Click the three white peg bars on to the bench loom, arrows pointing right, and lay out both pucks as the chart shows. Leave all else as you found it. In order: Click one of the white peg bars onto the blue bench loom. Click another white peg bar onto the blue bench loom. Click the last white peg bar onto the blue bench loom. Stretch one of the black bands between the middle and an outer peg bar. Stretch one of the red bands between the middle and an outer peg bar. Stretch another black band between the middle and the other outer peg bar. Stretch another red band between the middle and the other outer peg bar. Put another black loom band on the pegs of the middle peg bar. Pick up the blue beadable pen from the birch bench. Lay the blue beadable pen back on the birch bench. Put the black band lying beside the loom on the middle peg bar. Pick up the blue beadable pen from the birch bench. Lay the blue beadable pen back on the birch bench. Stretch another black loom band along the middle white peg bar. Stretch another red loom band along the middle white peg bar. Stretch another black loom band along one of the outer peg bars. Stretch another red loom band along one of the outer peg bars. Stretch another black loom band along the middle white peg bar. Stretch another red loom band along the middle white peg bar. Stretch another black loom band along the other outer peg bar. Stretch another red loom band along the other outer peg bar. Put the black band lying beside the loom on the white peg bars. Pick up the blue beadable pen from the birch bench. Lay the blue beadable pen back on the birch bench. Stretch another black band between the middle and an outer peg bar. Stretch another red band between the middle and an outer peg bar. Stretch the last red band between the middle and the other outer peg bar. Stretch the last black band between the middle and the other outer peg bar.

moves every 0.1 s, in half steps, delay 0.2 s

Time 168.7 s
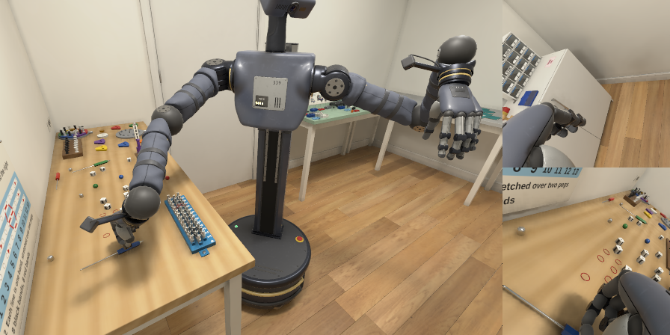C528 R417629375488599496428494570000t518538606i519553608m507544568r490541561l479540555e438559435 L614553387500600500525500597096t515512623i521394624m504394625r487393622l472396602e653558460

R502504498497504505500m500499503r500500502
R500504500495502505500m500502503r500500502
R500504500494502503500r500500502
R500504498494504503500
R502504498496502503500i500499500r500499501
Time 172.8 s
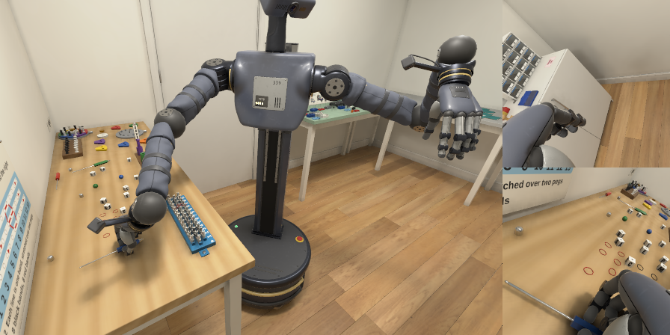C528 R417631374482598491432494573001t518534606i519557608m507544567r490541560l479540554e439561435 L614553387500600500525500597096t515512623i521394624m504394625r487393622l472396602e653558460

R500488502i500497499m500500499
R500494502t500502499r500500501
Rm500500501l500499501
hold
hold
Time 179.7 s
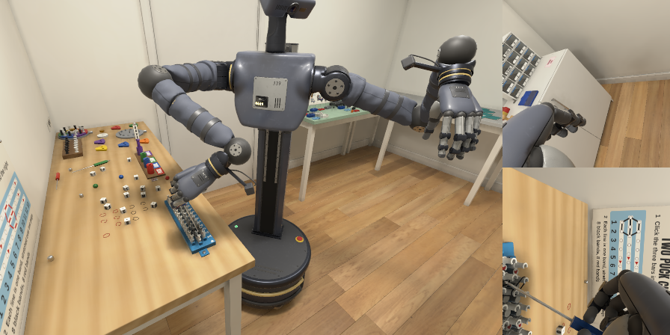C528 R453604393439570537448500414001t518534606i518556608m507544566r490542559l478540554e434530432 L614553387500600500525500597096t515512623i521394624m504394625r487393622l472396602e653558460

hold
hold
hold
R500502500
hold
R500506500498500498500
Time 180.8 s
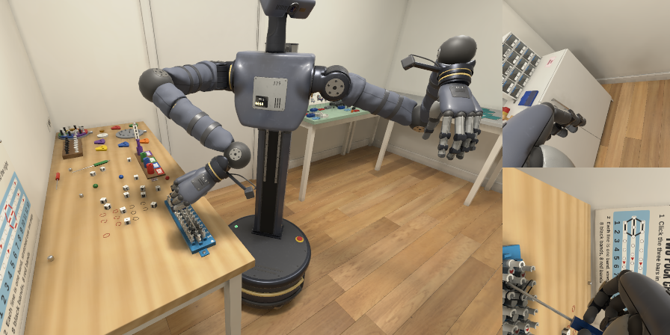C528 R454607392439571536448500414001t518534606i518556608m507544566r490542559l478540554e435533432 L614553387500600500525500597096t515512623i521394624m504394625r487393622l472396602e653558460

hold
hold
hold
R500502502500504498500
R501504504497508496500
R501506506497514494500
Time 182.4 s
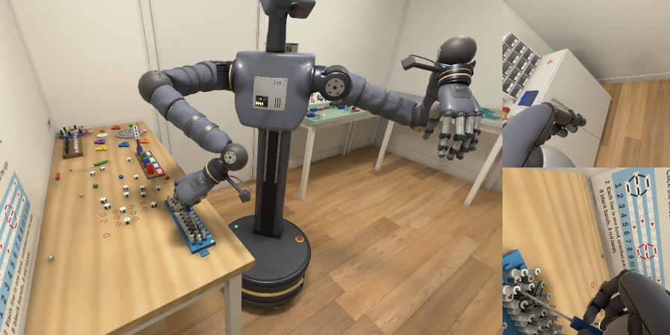C528 R457612396464583542424500435001t518534606i518556608m507544566r490542559l478540554e433534432 L614553387500600500525500597096t515512623i521394624m504394625r487393622l472396602e653558460

R499508508486508488500
R498508509485504486500
R494508509485502486500
R495506507486500490500
R497504505489500494500
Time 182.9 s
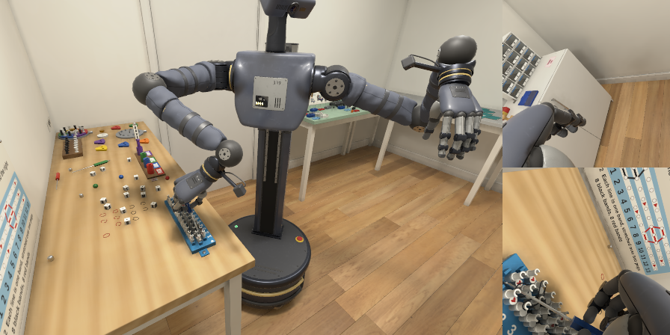C528 R457614398476591533420501440001t518534606i518556608m507544566r490542559l478540554e426536436 L614553387500600500525500597096t515512623i521394624m504394625r487393622l472396602e653558460

hold
R500500500500500498500
hold
hold
hold
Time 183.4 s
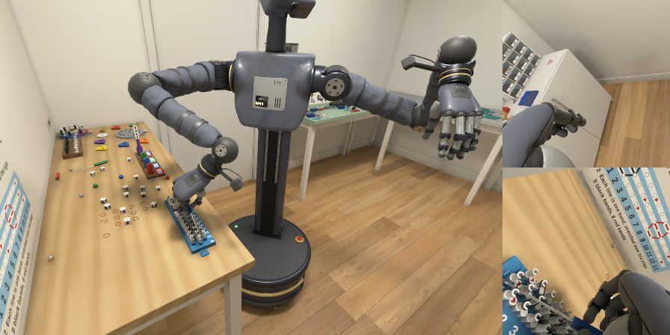C528 R457615398479593529420501440001t518534606i518556608m507544566r490542559l478540554e424536437 L614553387500600500525500597096t515512623i521394624m504394625r487393622l472396602e653558460

hold
R498502502496500499500
R497504505491500496500
R495506507488502492500
R495508507486502488500
R496508509483502487500
R496508509483502487500
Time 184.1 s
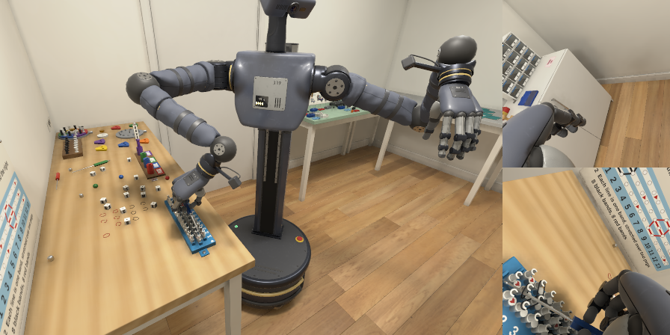C528 R456616399483596523419500441001t518534606i518556608m507544566r490542559l478540554e420537440 L614553387500600500525500597096t515512623i521394624m504394625r487393622l472396602e653558460

R496508509484502489500
R495510507484502489500e475502521
R495510507484502489500
R497508507484502489500
R495510507484502489500
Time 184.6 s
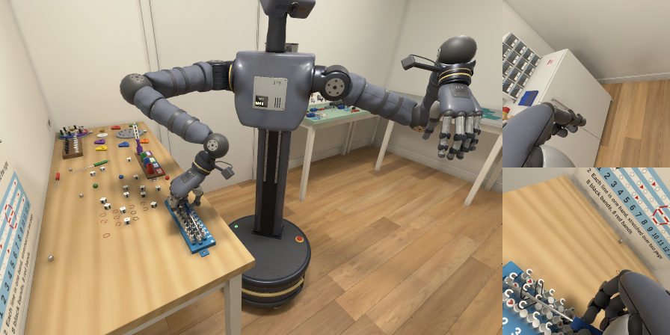C528 R455619400495600508418500442001t518534606i518556608m507544566r490542559l478540554e413538446 L614553387500600500525500597096t515512623i521394624m504394625r487393622l472396602e653558460

R492510503484502489500
R491510504484502489500
R489508504484502489500
R489506504486502490500
R493504505491502494500
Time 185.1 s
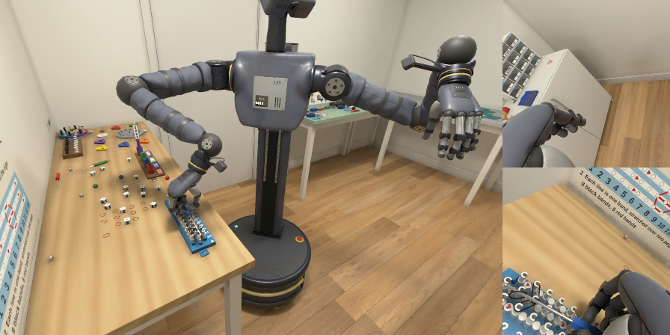C528 R454621401505600493417500444001t518534606i518556608m507544566r490542559l478540554e406541453 L614553387500600500525500597096t515512623i521394624m504394625r487393622l472396602e653558460

R496502503495500497500
R498500500498500498500
hold
hold
hold
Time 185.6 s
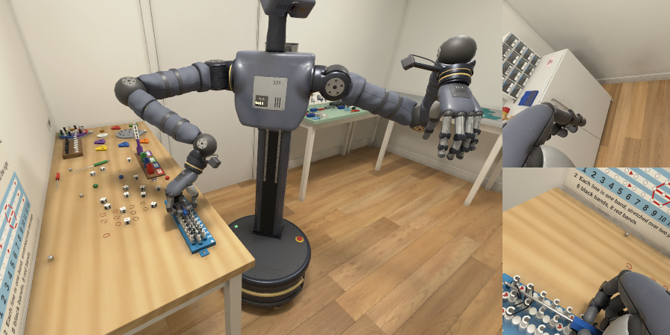C528 R453622401509599487417500444001t518534606i518556608m507544566r490542559l478540554e404542456 L614553387500600500525500597096t515512623i521394624m504394625r487393622l472396602e653558460

R500496500498500498500
R496494499495500497500
R487492498493498495500
R477492496491498496500
R462496495493496497500e477486531
R452500493498494498500
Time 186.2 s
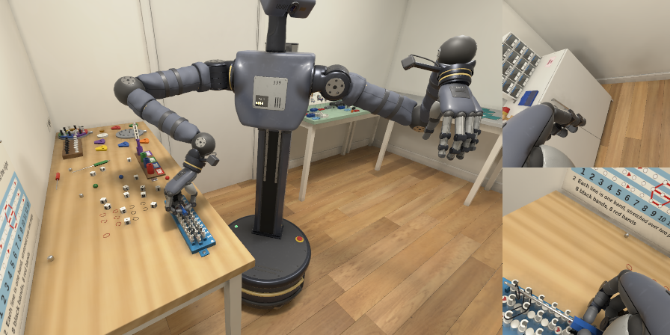C528 R451621401512598483417500444001t518534606i518556608m507544566r490542559l478540554e401541459 L614553387500600500525500597096t515512623i521394624m504394625r487393622l472396602e653558460

R450502491500492498500
R450504491500492500500
R450508491500494502500
R452516491502494502500
R455524488505492503500
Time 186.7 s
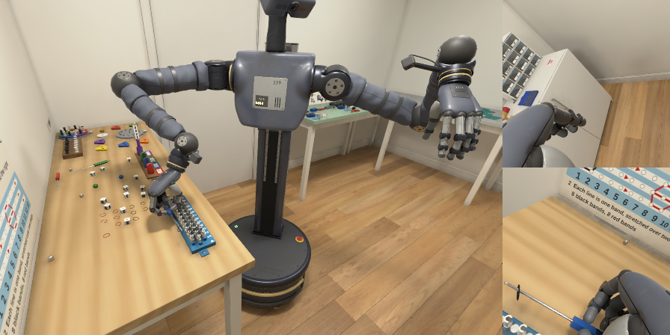C528 R439621398514597482421500439001t518534606i518556608m507544566r490542559l478540554e395539468 L614553387500600500525500597096t515512623i521394624m504394625r487393622l472396602e653558460

R459526487505492505500e497496505
R465522488507492507500
R474514489510494510500
R484502489517494513500
R492494489520496519500
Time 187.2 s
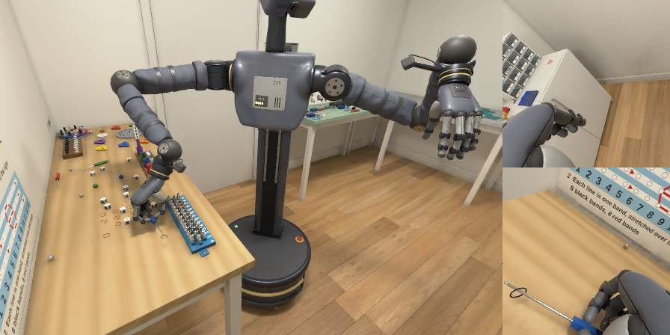C528 R428627395511599488425500433001t518534606i518556608m507544566r490542559l478540554e395538469 L613553387500600500525500597096t515512623i521394624m504394625r487393622l472396602e653558460

R500488490522496520500
R502488489522496520500
R504484487522498520500
R506484487522500522500e539484446
R509482484522500522500e547482445
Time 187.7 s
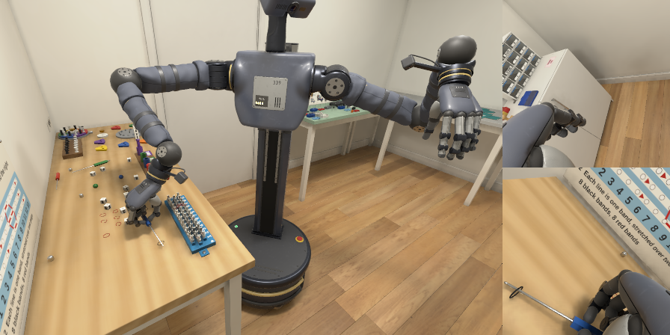C528 R426625393494600507428500431001t518534606i518556608m507545566r490542559l478540554e401535458 L614553387500600500525500597096t515512623i521394624m504394625r487393622l472396602e653558460

R509482484522500520500
R509480484522500520500
R509480484522500522500
R510482486522500522500
R512484486522500520500
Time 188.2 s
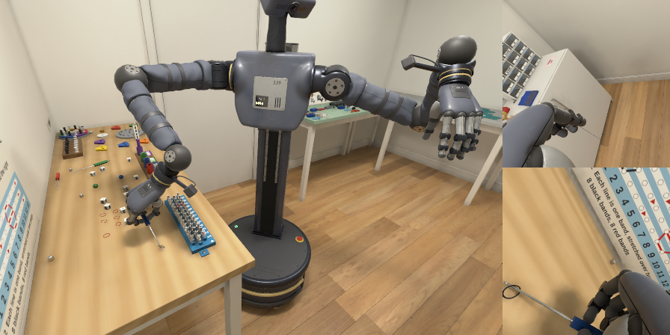C528 R427621390477594525428500431001t518534606i518556608m507544566r490542559l478540554e410532448 L614553387500600500525500597096t515512623i521394624m504394625r487393622l472396602e653558460

R512482486522500520500
R512482488522500522500
R512482488522500522500
R512484490522500520500
R509484492517500515500
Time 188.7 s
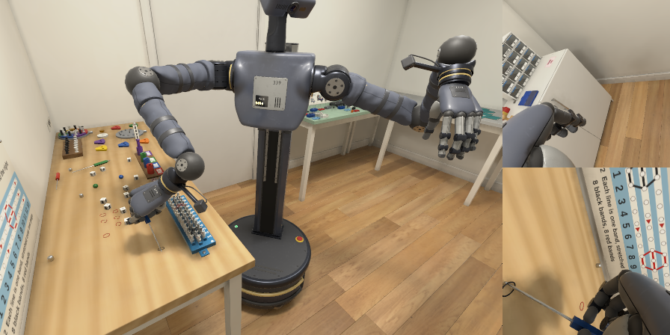C528 R429615387458579544428500431001t518534606i518556608m507544566r490542559l478540554e427533436 L614553387500600500525500597096t515512623i521394624m504394625r487393622l472396602e653558460

R506486497512500510500
R498486502505500505500e509490496
R495488507e500484500
R495490507e494486503
R496494503500500500500e494496503
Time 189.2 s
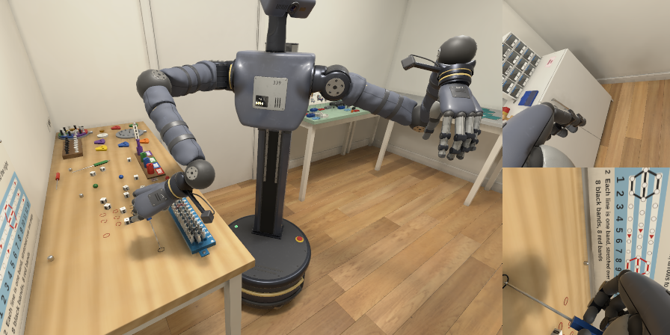C528 R431610386450569553428500431001t518534606i518556608m507544566r490542559l478540554e432532433 L614553387500600500525500597096t515512623i521394624m504394625r487393622l472396602e653558460

R498498502
hold
hold
hold
R498500498496504499500
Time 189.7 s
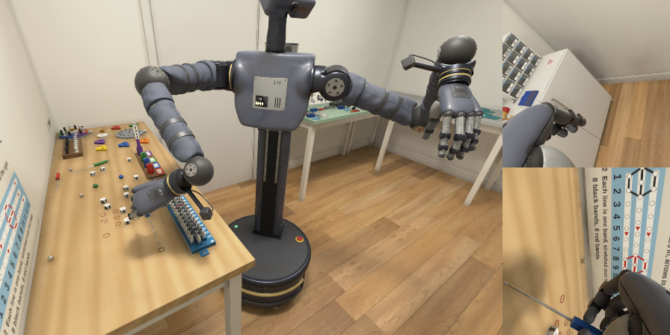C528 R430609387450568553428500431001t518534606i518556608m507544566r490542559l478540554e431531433 L614553387500600500525500597096t515512623i521394624m504394625r487393622l472396602e653558460

R495502497491508498500
R493506495487516494500
R491508496480520491500
R489508494476524490500
R487508494475526488500
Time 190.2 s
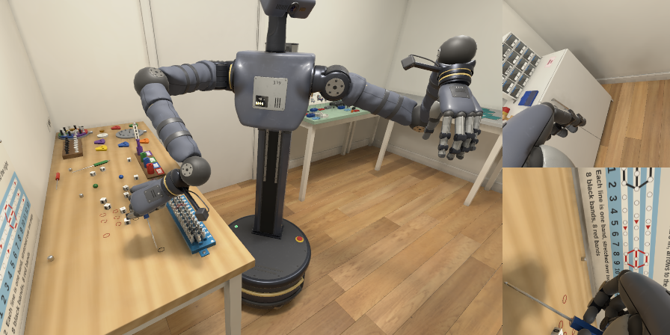C528 R429611386458575551421497439001t518534606i518556608m507544566r490542559l478540554e430532434 L614553387500600500525500597096t515512623i521394624m504394625r487393622l472396602e653558460

R487508496475526488500
R489510496475526488500
R491510496475526488500
R489510494476526490500e484500511
R489508494474526491500
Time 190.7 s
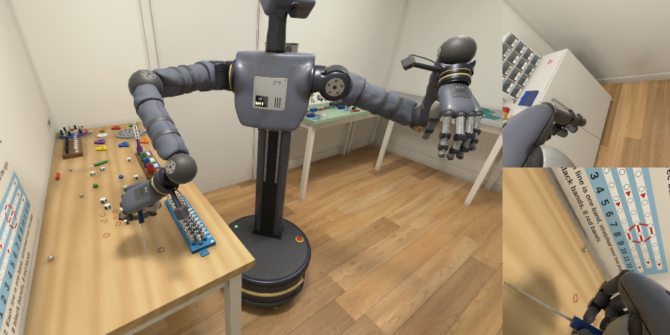C528 R427614384478589539408495460001t518534606i518556608m507545566r490542559l478540554e424535437 L614553387500600500525500597096t515512623i521394624m504394625r487393622l472396602e653558460

R489508496474526491500
R489510498475526488500
R489512496475526488500
R489512496478528492500
R489512494481530497500
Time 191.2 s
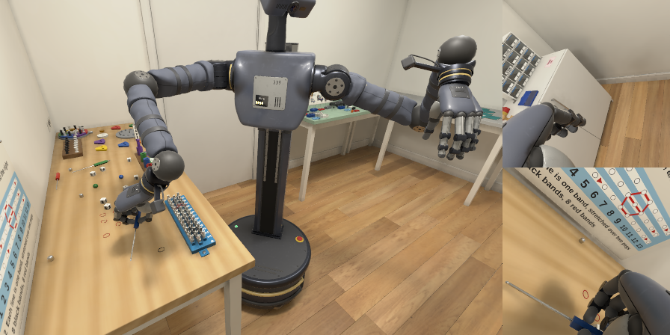C528 R425617382495598521401498485001t518534606i518556608m507545566r490542559l478540554e419536441 L614553387500600500525500597096t515512623i521394624m504394625r487393622l472396602e653558460

R490514492484532501500
R490516492487532504500
R490516492487534506500
R490516492489536508500
R491516494489536508500e527516483
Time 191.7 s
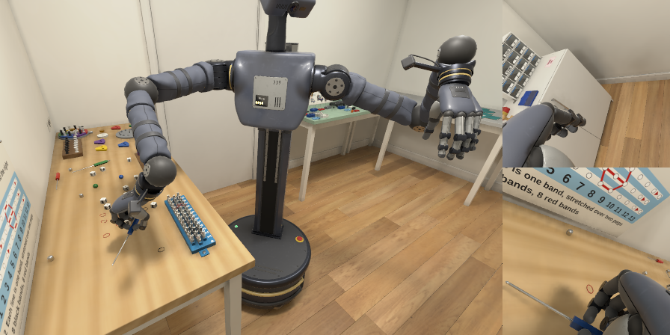C528 R422621380497600507401496515001t518534606i518556608m507544566r490542559l478540554e420541440 L614553387500600500525500597096t515512623i521394624m504394625r487393622l472396602e653558460

R492516491489534508500
R492516491489534508500
R492516491489536506500
R490516492489536506500
R490516490489534508500
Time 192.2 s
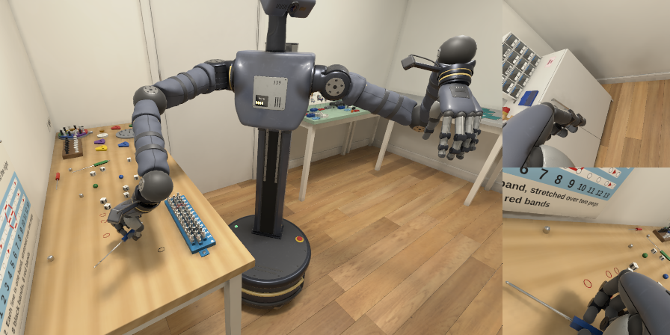C528 R420625377492600499412493547001t518534606i518556608m507544566r490542559l478540554e428546436 L614553387500600500525500597096t515512623i521394624m504394625r487393622l472396602e653558460

R490518492489534508500
R492518491489532506500
R495520493491526506500
R497520494493518505500
R497518496496510503500
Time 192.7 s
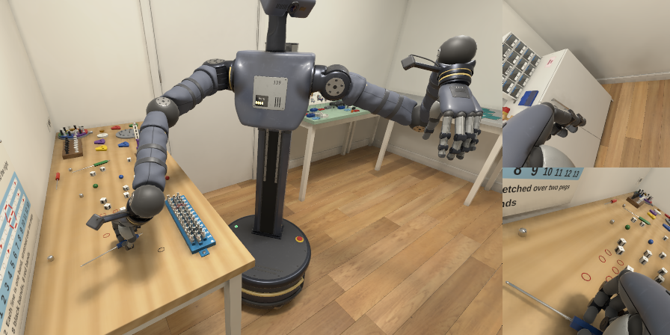C528 R417630374485599493430494571001t518534606i518556608m507545566r490542559l478540554e438554433 L614553387500600500525500597096t515512623i521394624m504394625r487393622l472396602e653558460

R498518498
R500512500500502500500
R500508500
hold
Ri501496498
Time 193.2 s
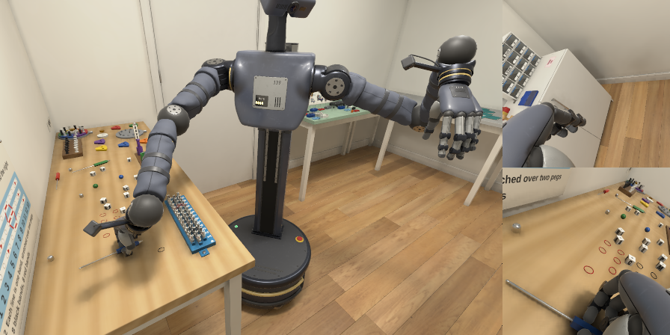C528 R417633374483598493434494575001t518534606i518556608m507545566r490542559l478540554e444558432 L614553387500600500525500597096t515512623i521394624m504394625r487393622l472396602e653558460

Ri501496497
Rt500503499i501495497m500500499r500500499l501501499
Rt500502499i500496497l500501499
Rt500501500i500499500l500500499
Rt500499500i500501500m500500501r500500501l500499501
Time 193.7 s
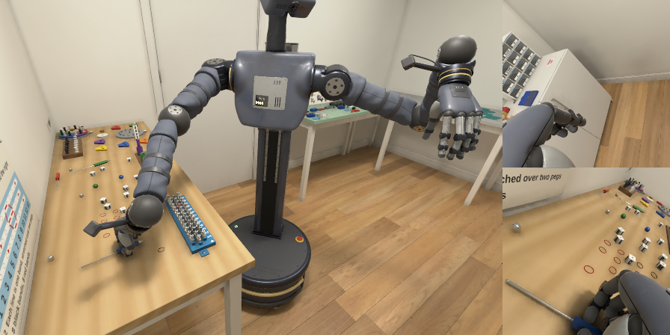C528 R417634374483598493434494575001t518534606i519557608m507545565r490542559l479541553e444558432 L614553387500600500525500597096t515512623i521394624m504394625r487393622l472396602e653558460

Rt500497500i500502500m500500501r500500501
Rt500496500i500504500
Rt500495501i500505500
Rt499495500i499507500m500499504r500500502l500500502
Rt499498500m500499505l500500503
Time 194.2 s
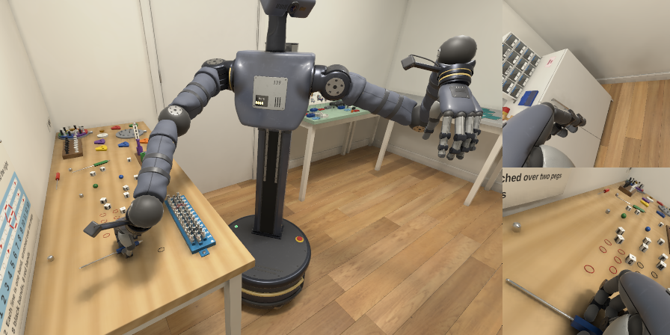C528 R417634374483598493434494575007t518530606i518561608m507545566r490542559l478540554e444558432 L614553387500600500525500597096t515512623i521394624m504394625r487393622l472396602e653558460

Rm499500506l500500503
Rm499500504r500500502
Rl500500502
Rm500500502r500500502
Rr500500502
Rl501500501
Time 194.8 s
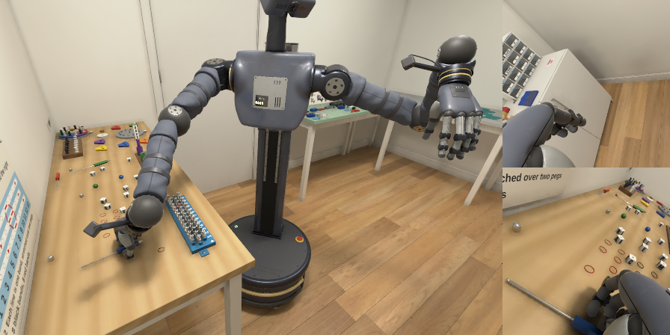C528 R417634374483598493434494575012t517528606i518566608m506543574r490542564l478540558e444558432 L614553387500600500525500597096t515512623i521394624m504394625r487393622l472396602e653558460

hold
Rr500499501
R500498500l500499501
R500492500r500499501
R500486500r500499501
R500484502
R500486502
R500490500
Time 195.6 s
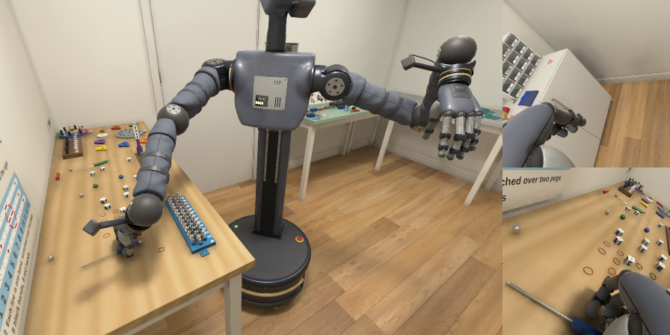C528 R417632374483598493434494575012t517528606i518566608m506544574r490540566l478539560e442556432 L614553387500600500525500597096t515512623i521394624m504394625r487393622l472396602e653558460

hold
hold
hold
R495500507
R492500514
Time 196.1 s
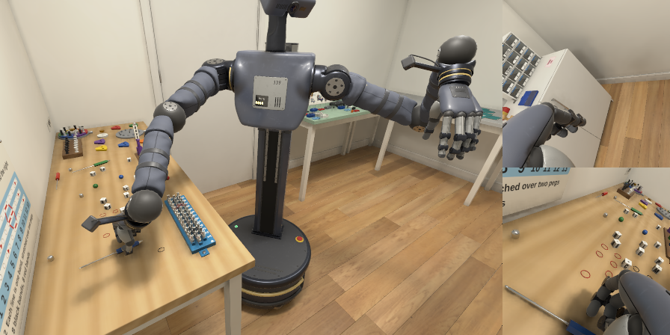C528 R417630374483598493434494575012t517528606i518566608m506544574r490540566l478539560e441555432 L614553387500600500525500597096t515512623i521394624m504394625r487393622l472396602e653558460

R491500518
R491502520
R495504515
R497506507
R498506502
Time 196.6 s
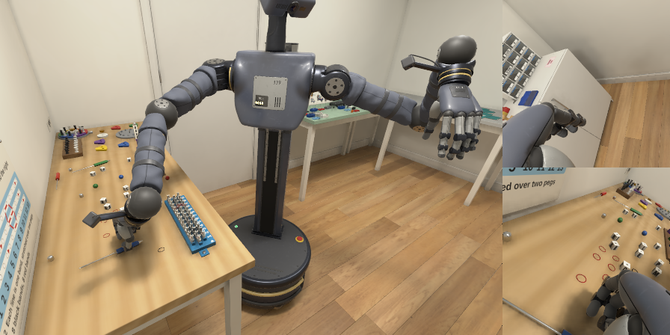C528 R415631378483598492434494575012t517528606i518566608m506544574r490540566l478539560e433554435 L613553387500600500525500597096t515512623i521394624m504394625r487393622l472396602e653558460

R498504502
R495502507
R493500507t500499501e489490504
R493502507
R493502507
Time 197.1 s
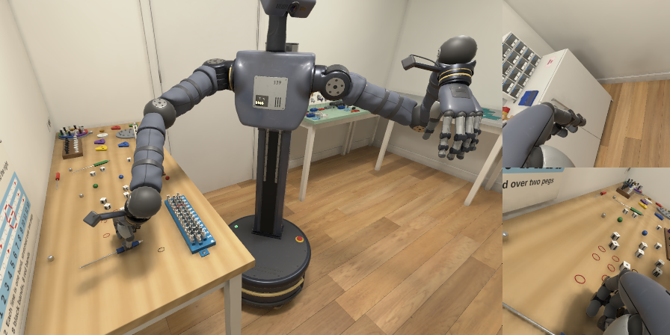C528 R414631379483598492434494575011t517528606i518566608m506544574r490540566l478539560e432553436 L614553387500600500525500597096t515512623i521394624m504394625r487393622l472396602e653558460

R495498507
R495492505
R496488503t500500501
R498486502
R500490502t500501500
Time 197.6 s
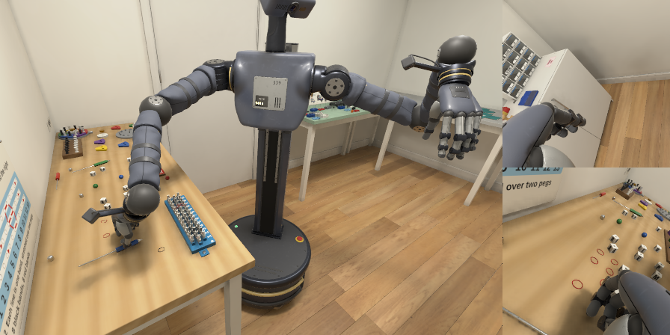C528 R413630380483598493434494575012t517527607i518566608m506544574r490540566l478539560e429552437 L613553387500600500525500597096t515512623i521394624m504394625r487393622l472396602e653558460

Rt500500499
hold
hold
R498504502
R497508505
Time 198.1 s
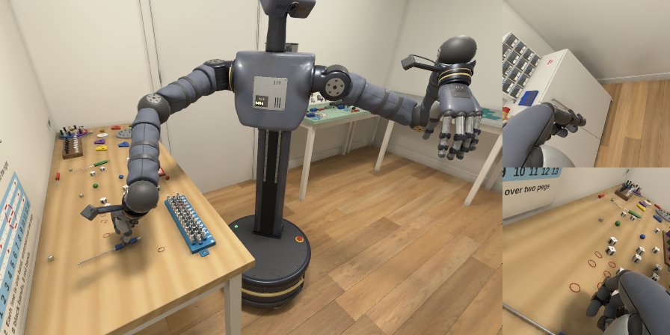C528 R413628381483598493434494575012t517528606i518566608m506544574r490540566l478539560e428551437 L614553387500600500525500597096t515512623i521394624m504394625r487393622l472396602e653558460

R495512505
R496512503
R498510502
R502508500
R502504498
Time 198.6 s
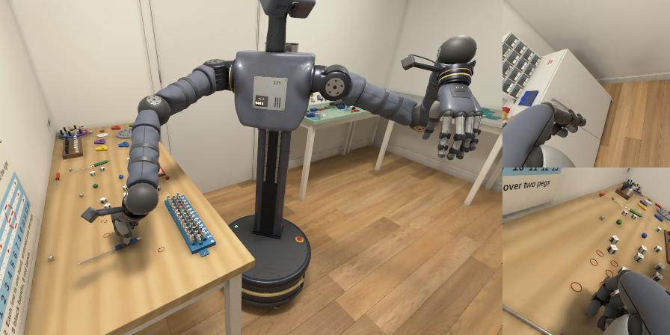C528 R412631382483598493434494575012t517528606i518566608m506544574r490540566l478539560e428552437 L614553387500600500525500597096t515512623i521394624m504394625r487393622l472396602e653558460

R504502497t500500501
R503502495
R503500495
hold
Rt499498501
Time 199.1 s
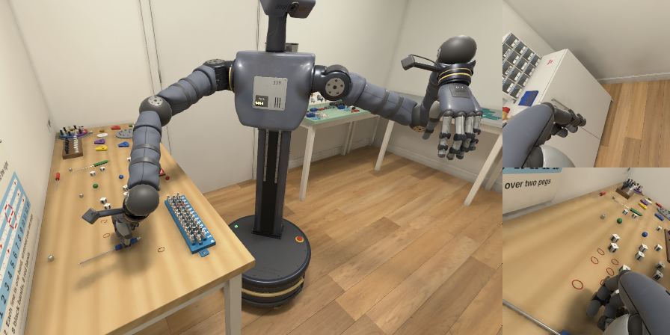C528 R413631381483598493434494575011t518529606i518566608m506544574r490540566l478539560e429553437 L614553387500600500525500597096t515512623i521394624m504394625r487393622l472396602e653558460

Rt499498501
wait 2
R500502500
R502502498
R504504497
R503502495
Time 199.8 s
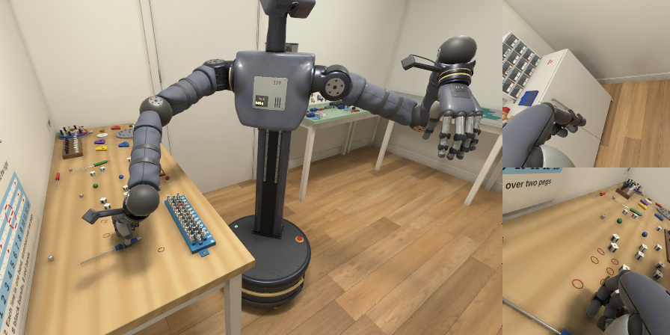C528 R413631381483598493434494575012t517528606i518566608m506544574r490540566l478539560e430553437 L614553387500600500525500597096t515512623i521394624m504394625r487393622l472396602e653558460

R503502495
R503502495
R504502497t500498502
R504502497
hold
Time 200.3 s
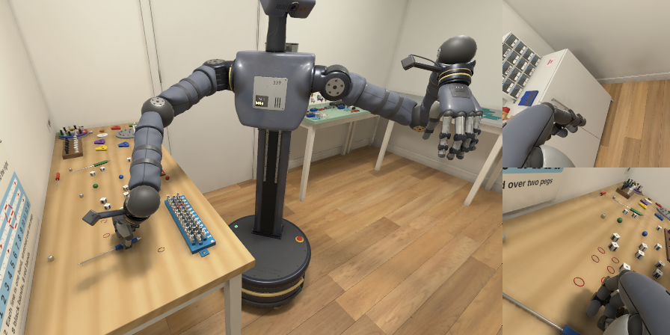C528 R413631380483598493434494575011t517528606i518566608m506544574r490540566l478539560e431553436 L614553387500600500525500597096t515512623i521394624m504394625r487393622l472396602e653558460

hold
Rt500498501
hold
hold
hold
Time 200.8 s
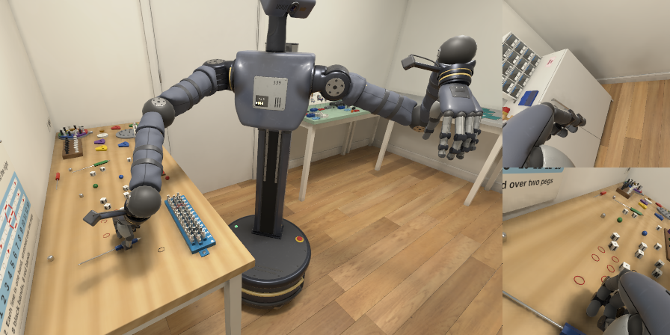C528 R414631379483598492434494575012t517528607i518566608m506544574r490540566l478539560e432553436 L614553387500600500525500597096t515512623i521394624m504394625r487393622l472396602e653558460

hold
hold
hold
hold
R498504500t499500500
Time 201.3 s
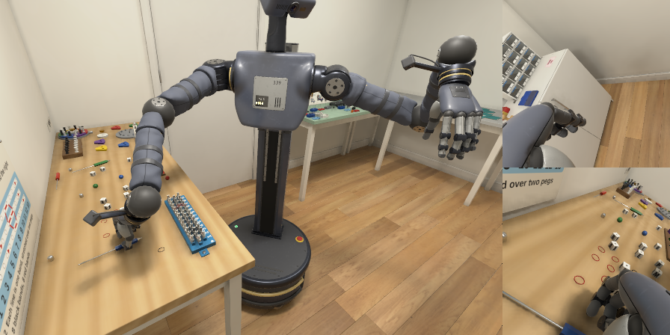C528 R414631379483598492434494575013t518527607i518566608m506544574r490540566l478539560e432553436 L614553387500600500525500597096t515512623i521394624m504394625r487393622l472396602e653558460

hold
R500504498
R502504498
R502504498
R502502498
R500496500t500500501
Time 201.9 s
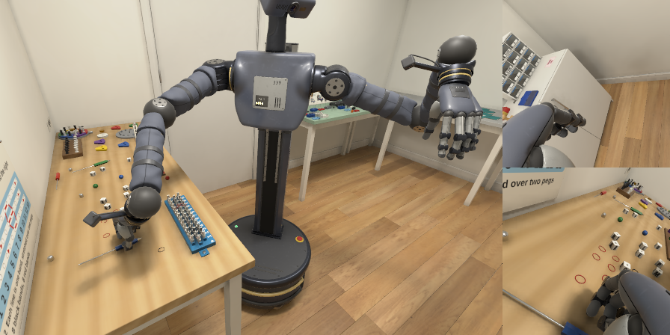C528 R414631379483598493434494575012t517527606i518566608m506544574r490540566l478539560e433554435 L614553387500600500525500597096t515512623i521394624m504394625r487393622l472396602e653558460

R500488500
R498484500
R500484500
Rt500501499
hold
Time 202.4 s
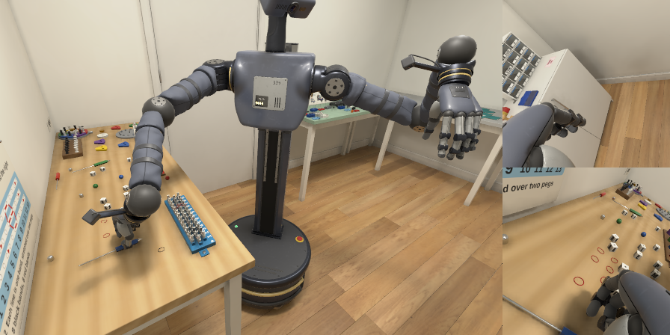C528 R414629378483598493434494575012t517527607i518566608m506544574r490540566l478539560e432552435 L614553387500600500525500597096t515512623i521394624m504394625r487393622l472396602e653558460

hold
R502498500502494500500t500505500i500495500
R504498501504486499500
R508496501506476497500i501495500
R512494500507470495500i501495500e481480506
R514492499508466497500t500501500e481476506
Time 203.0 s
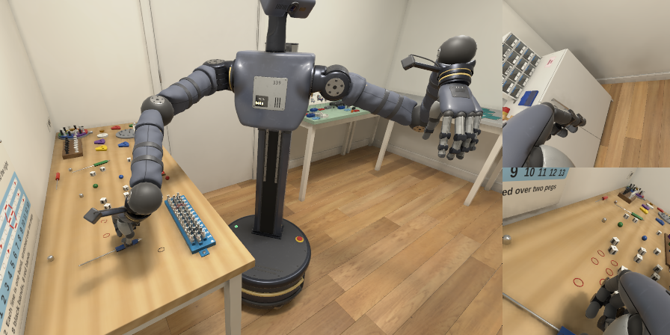C528 R415628379484598493429493570006t517532606i518562608m506544574r490540566l478539560e430551436 L614553387500600500525500597096t515512623i521394624m504394625r487393622l472396602e653558460

R514494499508464497500t500502500
R514494499509462496500t501503500
R514494499509464496500t501500499i500498499
R514494499507464495500t501502498i501496498m500500498r500501498l501501498
R514494499507464495500t500499500i500499500m500500499r499500500l501500500
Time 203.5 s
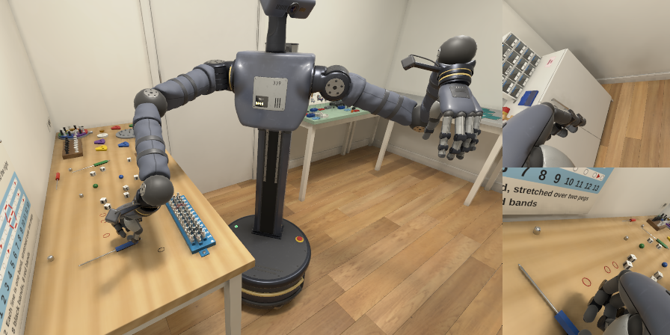C528 R419627378489599497410492542001t517535606i519558608m506544574r490540566l478539560e425546438 L614553387500600500525500597096t515512623i521394624m504394625r487393622l472396602e653558460

R514496499508464497500t500502499i500498499m500500499r500500499l500500499
R516498499508464497500t499501501i499502501m500500501r500500501l500500501e489478506
R514498499504462499500e487478506
R514500501502462500500t500500501
R514504501502462500500
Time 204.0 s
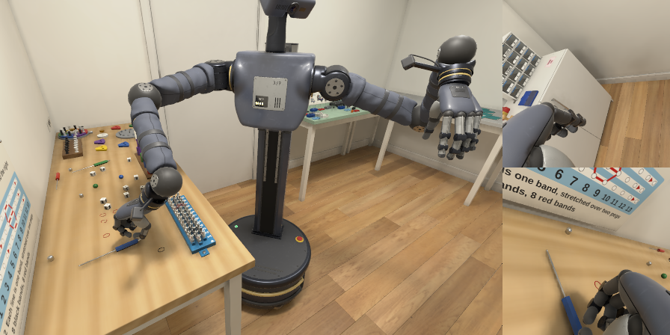C528 R423625378493600500401493510000t517536606i519556607m506544573r490540565l479539559e421541440 L614553387500600500525500597096t515512623i521394624m504394625r487393622l472396602e653558460

R514502499500464500500
R516502499500464500500
R514504501500462498500
R514504501500462498500
R514502499500462500500e486484511
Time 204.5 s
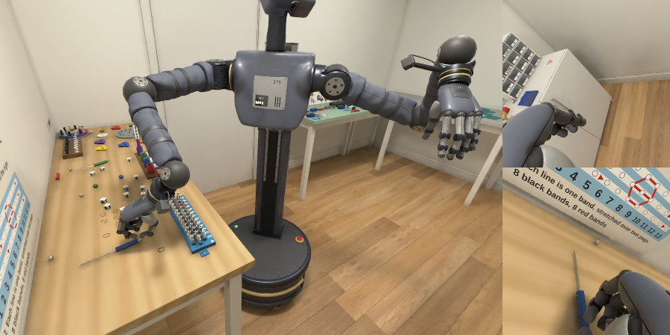C528 R427626378493600499403493475000t518536606i518557608m506544574r490540566l479539560e416539444 L614553387500600500525500597096t515512623i521394624m504394625r487393622l472396602e653558460

R514502499500462500500
R514504499500464500500
R514504501500464500500
R514502501498462500500e479500520
R514502501498462498500e472510527
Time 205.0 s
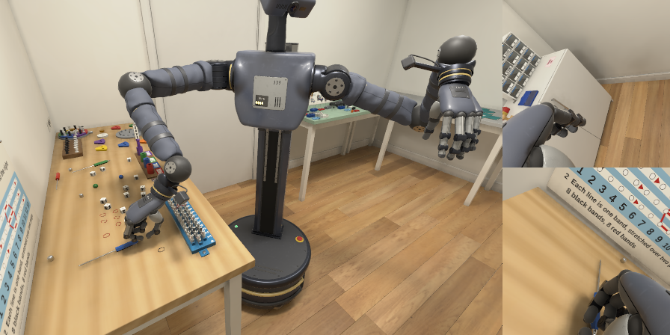C528 R431627378494600497417493444000t518536606i518557608m506544574r490540566l479539560e412536447 L614553387500600500525500597096t515512623i521394624m504394625r487393622l472396602e653558460

R514504499500462498500
R514504499500464500500
R514500497500464500500
R514504501500462500500
R514504501500462500500
